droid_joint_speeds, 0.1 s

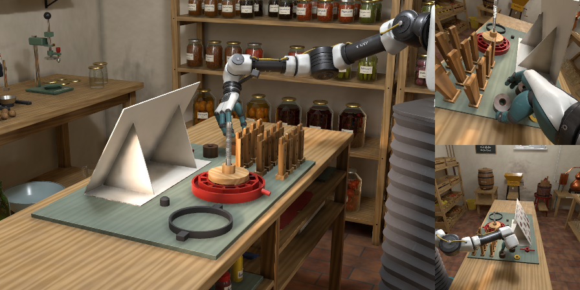R joints 20 62 59 97 -81 -42, 397 -565 90, -13 36 -93, 94 34 0, 68, tips 15 6 124, 24 88 126, 6 88 125, -10 40 66, -22 39 60. Torso joints 415. Base. Camera 1571 1017 639, -54 -79 -29, -82 57 0

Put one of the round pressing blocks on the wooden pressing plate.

[-0.07, -0.12, -0.15, -0.04, 0.20, -0.19, 0.30, 0.000, 0.000, 0.000, 0.000, 0.000, 0.000, 0.000, 0.000, 0.000, 0.000, 0.000, 0.000, 0.000, 0.000, 0.000, 0.000, 0.000, 0.000, 0.00]
